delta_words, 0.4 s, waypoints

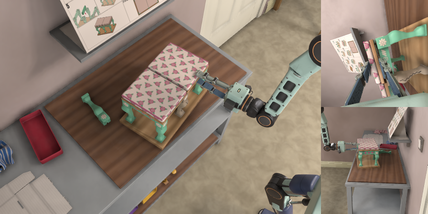R 175 977 722, -82 2 58, 1 100 -2, 32. Base. Camera 1966, 2 85 52, 100 -2 0

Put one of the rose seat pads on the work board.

R right 39 up 22 away 14 tipaway 1 cw 1 tipleft 1 close 31 B500500500
